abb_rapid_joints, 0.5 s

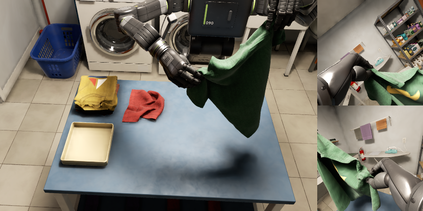R joints 100 39 -77 66 120 -41 22, 662 -123 406, 6 82 -57, 96 11 27, 0, tips 16 41 124, 22 52 126, 4 48 125, -12 47 122, -28 49 109. L joints 115 13 -54 62 49 -75 30, 639 55 597, 56 -13 -82, -80 18 -57, 0, tips 16 -50 123, 23 -56 127, 3 -49 126, -13 -48 122, -28 -48 109. Torso joints 287. Base. Camera 1386 -215 1034, -68 -4 -73, -7 100 2
T_ROB_R: MoveAbsJ [99.5,39.2,-76.5,66.1,120.3,-41.4,22.0], vmax, fine, tool0;
T_ROB_R: g_MoveTo 0.0;
T_ROB_R: Set_thumb [15.6,41.5,124.0];
T_ROB_R: Set_index [22.0,52.2,126.3];
T_ROB_R: Set_middle [4.3,47.6,124.8];
T_ROB_R: Set_ring [-12.5,46.8,121.8];
T_ROB_R: Set_little [-28.1,48.6,108.7];
T_ROB_L: MoveAbsJ [114.9,13.1,-53.8,62.1,49.5,-75.4,30.4], vmax, fine, tool0;
T_ROB_L: g_MoveTo 0.0;
T_ROB_L: Set_thumb [15.6,-49.6,122.7];
T_ROB_L: Set_index [23.1,-56.0,127.2];
T_ROB_L: Set_middle [2.9,-49.0,125.5];
T_ROB_L: Set_ring [-12.9,-47.5,121.7];
T_ROB_L: Set_little [-27.7,-48.5,109.2];
Set_torso [287.4];
Set_base [0.0,0.0,0.0];

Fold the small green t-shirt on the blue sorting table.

T_ROB_R: MoveAbsJ [110.6,37.3,-83.2,65.8,111.0,-43.2,22.5], vmax, fine, tool0;
T_ROB_R: Set_thumb [21.8,84.6,96.1];
T_ROB_R: Set_index [18.0,23.1,110.7];
T_ROB_R: Set_middle [5.2,34.8,117.0];
T_ROB_R: Set_ring [-12.5,47.3,121.7];
T_ROB_R: Set_little [-28.0,48.5,108.7];
T_ROB_L: MoveAbsJ [113.2,18.5,-53.7,65.2,52.0,-74.2,29.0], vmax, fine, tool0;
T_ROB_L: Set_thumb [21.4,-88.5,95.6];
T_ROB_L: Set_index [17.8,-23.4,110.4];
T_ROB_L: Set_middle [5.5,-35.7,117.8];
T_ROB_L: Set_ring [-12.9,-47.4,121.7];
T_ROB_L: Set_little [-27.6,-48.4,109.2];
Set_base [0.1,-0.1,0.0];
